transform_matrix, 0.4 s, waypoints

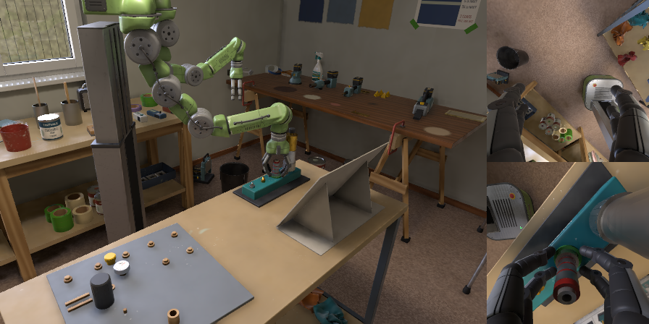R 570 -146 69, 0 0 -100, 100 -7 0, 36, tips 18 -26 147, 18 26 146, -18 26 147, -18 -26 147. L 416 457 232, 0 0 -100, 0 -100 0, 126, tips 18 74 147, 18 -74 147, -18 -74 147, -18 74 147. Base. Camera 360 -1446 751, 5 90 -44, 100 -4 2
right matrix: 0.073 0.997 0.002 0.570 0.997 -0.073 0.001 -0.146 0.001 0.002 -1.000 0.069; gripper: 0.036; thumb: 0.018 -0.026 0.147; index: 0.018 0.026 0.146; middle: -0.018 0.026 0.147; ring: -0.018 -0.026 0.147
left matrix: 1.000 0.000 -0.002 0.416 0.000 -1.000 -0.002 0.457 -0.002 0.002 -1.000 0.232; gripper: 0.126; thumb: 0.018 0.074 0.147; index: 0.018 -0.074 0.147; middle: -0.018 -0.074 0.147; ring: -0.018 0.074 0.147
base: 0.000 0.000 0.000

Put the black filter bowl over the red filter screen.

right matrix: 0.073 0.997 0.003 0.566 0.997 -0.073 0.001 -0.153 0.001 0.003 -1.000 0.134; gripper: 0.048; thumb: 0.018 -0.032 0.147; index: 0.018 0.032 0.147; middle: -0.018 0.032 0.147; ring: -0.018 -0.032 0.147
left matrix: 1.000 0.000 -0.002 0.416 0.000 -1.000 0.000 0.457 -0.002 0.000 -1.000 0.232
